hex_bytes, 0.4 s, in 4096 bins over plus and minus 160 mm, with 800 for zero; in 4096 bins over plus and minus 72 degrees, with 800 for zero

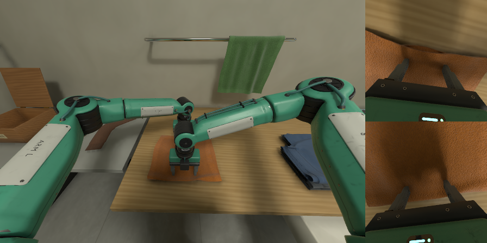R 7 468 301, 0 100 0, 100 0 -1, 80. L 8 468 499, 0 100 -1, 100 0 0, 80. Base. Head 0 34. Camera 1269, 0 57 82, 100 0 0

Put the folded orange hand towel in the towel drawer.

7FD8038208008008004577FE7FE821800800800461800800800800800
